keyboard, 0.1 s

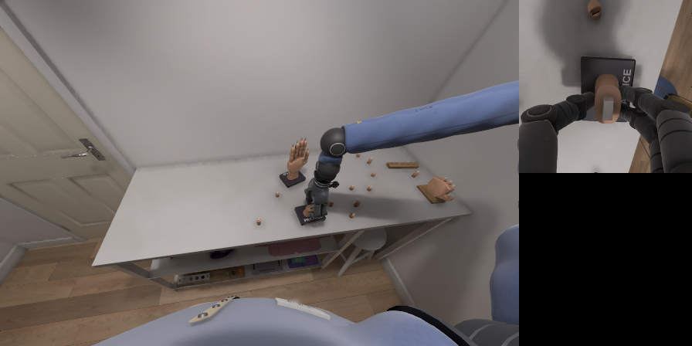R 235 694 407, 1 100 -2, 22 -2 -97, 29, tips 0 -25 177, 15 27 178, -15 27 178. Base. Camera 1608, 0 75 67, 100 0 0

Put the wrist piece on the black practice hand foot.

> z4 thumb 0 -2 0 index 0 1 0 middle 0 1 0
